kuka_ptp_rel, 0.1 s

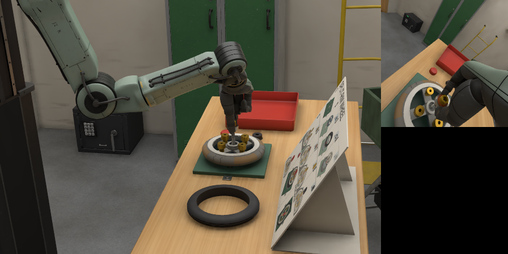R joints -31 13 95 35 -94 -66, 431 355 115, 1 0 -100, -23 97 0, 15, tips 19 31 148, 20 78 150, 8 52 82, -13 48 73. Torso joints 828. Camera 1049 -1080 804, -42 81 -41, 89 45 -5

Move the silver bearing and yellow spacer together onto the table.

PTP_REL {A1 1.66, A2 -2.10, A3 4.01, A4 -0.26, A5 -1.14, A6 1.83}
GRIP(0.2)
SET_middle({middle_x 0.0, middle_y 0.1, middle_z -1.9})
SET_ring({ring_x 0.0, ring_y 0.6, ring_z -1.5})
